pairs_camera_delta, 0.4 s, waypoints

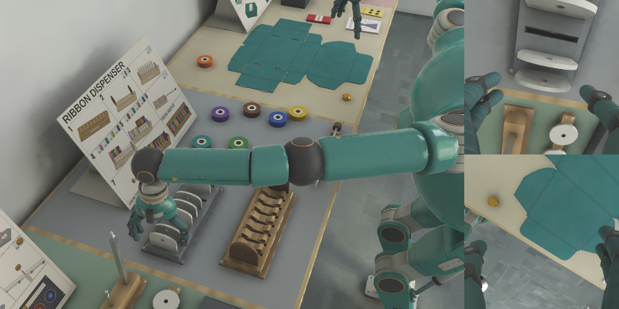R 372 -426 1572, 1 73 68, -29 -65 70, 126, tips 0 -75 146, 12 74 147, -12 74 147. L -164 190 1116, -1 72 69, 97 16 -16, 92, tips 0 54 145, 12 -55 146, -12 -54 147. Base. Camera 1750, -1 -73 -68

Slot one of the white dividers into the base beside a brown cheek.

R: position x=+0 y=+0 z=+0 middle middle_x=+0 middle_y=+0 middle_z=+0 | L: position x=+0 y=+9 z=+8 rotation rx=+0.1 ry=-0.1 rz=+0.1 grip=-1 thumb thumb_x=+0 thumb_y=+0 thumb_z=+0 index index_x=+0 index_y=+0 index_z=+0 middle middle_x=+0 middle_y=+0 middle_z=+0 | base forward=+0 left=+0 turn_left=+0.0
